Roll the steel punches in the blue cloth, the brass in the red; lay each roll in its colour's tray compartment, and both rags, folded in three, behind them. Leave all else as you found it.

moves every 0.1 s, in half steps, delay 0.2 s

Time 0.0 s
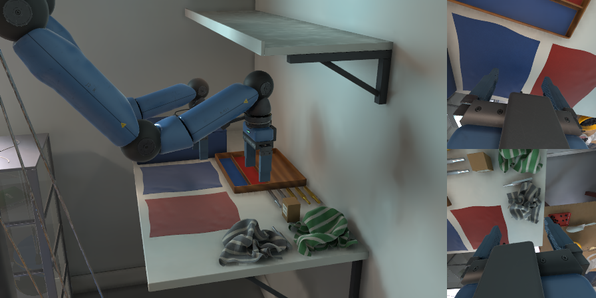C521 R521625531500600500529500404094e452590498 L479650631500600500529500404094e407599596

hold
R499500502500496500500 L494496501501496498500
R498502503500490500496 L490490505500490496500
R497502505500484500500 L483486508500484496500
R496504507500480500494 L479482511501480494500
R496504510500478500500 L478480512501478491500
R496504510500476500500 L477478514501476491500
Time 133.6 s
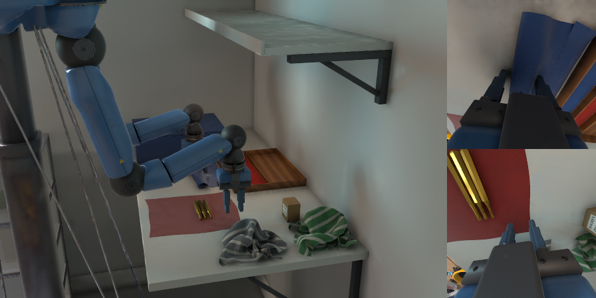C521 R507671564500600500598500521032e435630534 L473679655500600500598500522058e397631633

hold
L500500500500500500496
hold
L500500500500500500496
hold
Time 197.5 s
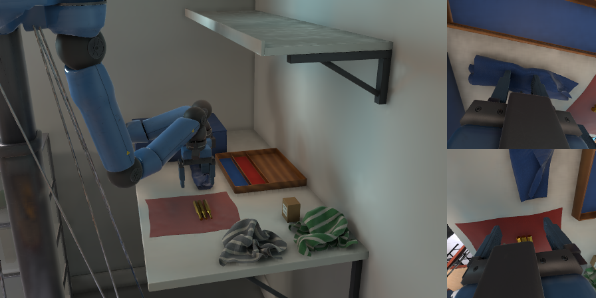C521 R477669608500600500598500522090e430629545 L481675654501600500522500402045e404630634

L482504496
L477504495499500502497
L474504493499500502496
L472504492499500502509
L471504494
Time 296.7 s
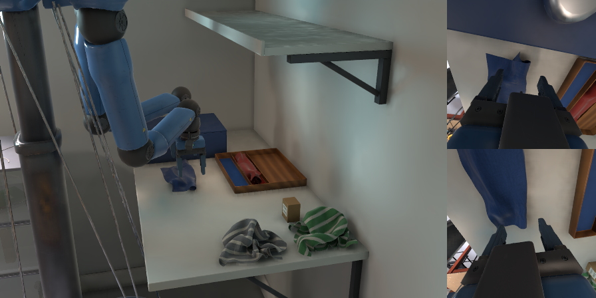C521 R470667623501600500598499521069e438616550 L460667669501600500598499521074e391618629

hold
R502506501 L501508498
R500516500500500500497 L499516497500500500497
R500522500 L498522499
R500526500 L500526500
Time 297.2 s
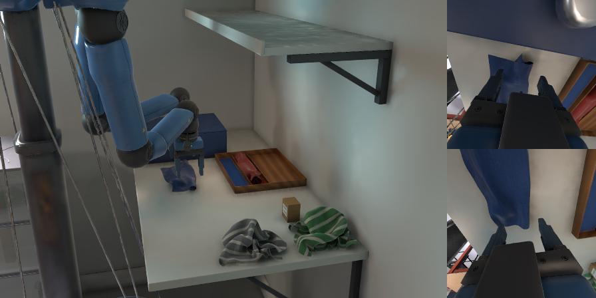C521 R470668623501600500598499521069e438616550 L460668669500600500598500521074e391618629

R500528500 L500528500
R501528498500500500494 L500528500500500500497
R501526498 L500526500
R498522499 L498522499
R498516499 L501516498
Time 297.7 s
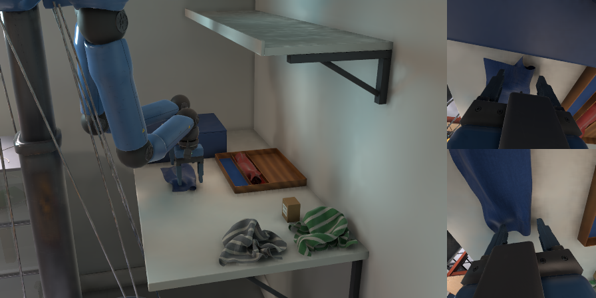C521 R470675623501600500598499521063e438616550 L460676669500600500598500521069e391618629

R500510500 L501512498
R500506500
R500502500
hold
R500500500500500500492 L500500500500500500493
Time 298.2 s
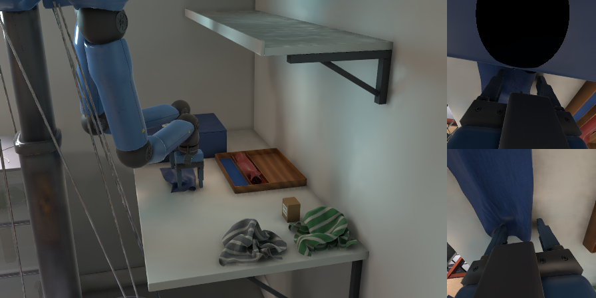C521 R470679623501600500598499521063e438616550 L460679669500600500598500521069e391618629

hold
hold
hold
hold
hold
R500500500500500500491 L500500500500500500489
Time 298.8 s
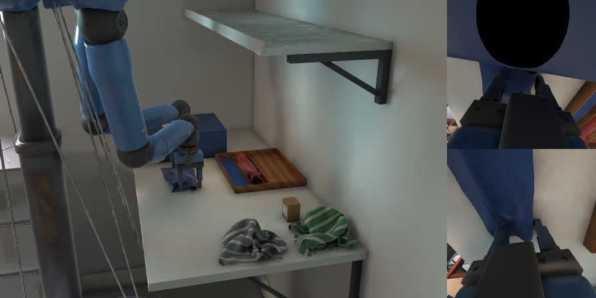C521 R470679623500600500598499521055e438616550 L460679669500600500598500521062e391618629

hold
hold
hold
hold
hold
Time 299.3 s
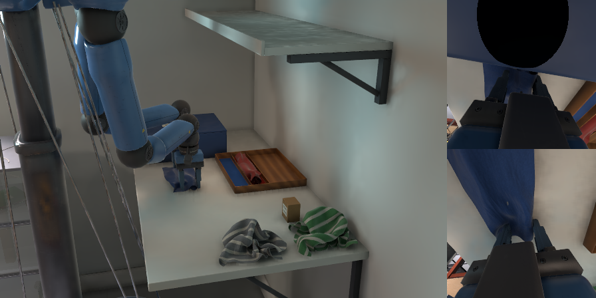C521 R470679623500600500598500521046e438616550 L460679669500600500598500521051e391618629

hold
hold
hold
hold
hold
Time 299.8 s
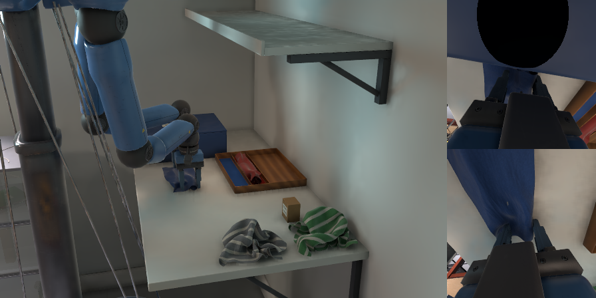C521 R470679623500600500598500521046e438616550 L460679669500600500598500521051e391618629

hold
hold
hold
hold
hold
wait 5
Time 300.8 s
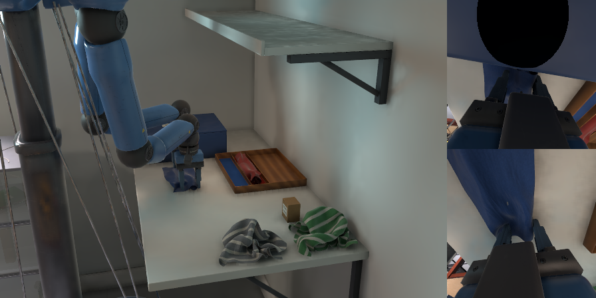C521 R470679623500600500598500521046e438616550 L460679669500600500598500521051e391618629

hold
hold
hold
hold
hold
